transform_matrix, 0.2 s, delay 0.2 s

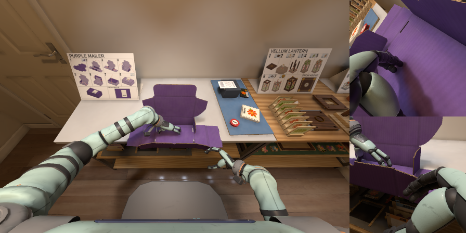R 277 -158 850, 3 75 -66, 99 4 9, 54, tips 13 4 105, 17 70 105, 4 70 105. L 439 34 805, 7 -1 -100, 1 100 -1, 81, tips 12 20 97, 17 -99 98, 1 -100 97. Base. Head 0 49. Camera 106 1 1411, 60 0 -80, 0 -100 0
right matrix: -0.095 0.995 0.035 0.277 0.662 0.037 0.749 -0.158 0.744 0.094 -0.662 0.850; gripper: 0.054; thumb: 0.013 0.004 0.105; index: 0.017 0.070 0.105; middle: 0.004 0.070 0.105
left matrix: -0.997 0.008 0.074 0.439 0.007 1.000 -0.013 0.034 -0.074 -0.012 -0.997 0.805; gripper: 0.081; thumb: 0.012 0.020 0.097; index: 0.017 -0.099 0.098; middle: 0.001 -0.100 0.097
base: 0.000 0.000 0.000
head: 0.001 0.849

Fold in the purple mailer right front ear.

right matrix: -0.060 0.996 0.070 0.316 0.640 -0.015 0.769 -0.157 0.766 0.091 -0.636 0.848; gripper: 0.050; thumb: 0.013 0.007 0.104
left matrix: -0.998 0.009 0.065 0.438 0.010 1.000 0.015 0.035 -0.065 0.015 -0.998 0.793; thumb: 0.013 0.018 0.098; index: 0.018 -0.096 0.099; middle: 0.003 -0.098 0.099
